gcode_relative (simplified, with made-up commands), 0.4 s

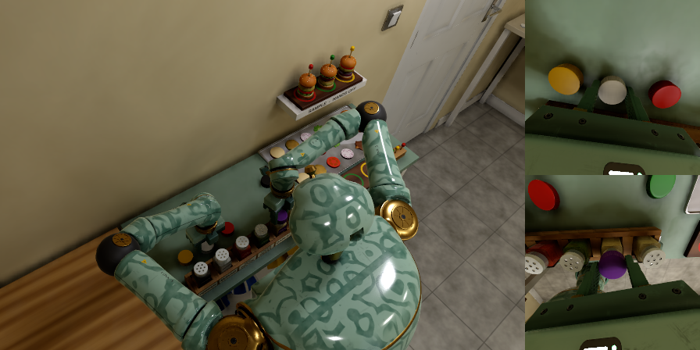R 340 -146 115, -9 -3 -100, 19 -98 1, 45. L 431 69 17, 1 0 -100, 0 -100 0, 45. Base. Camera -86 384 1144, 44 -44 -78, -62 -78 9

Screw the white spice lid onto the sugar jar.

T1 G91 G1 X-0.6 Y1.0 Z-8.2 A0.9 B-7.6 C-21.2 S35.9
T2 G91 G1 X-0.1 Y0.6 Z19.2 A0.0 B0.0 C0.0 S36.7
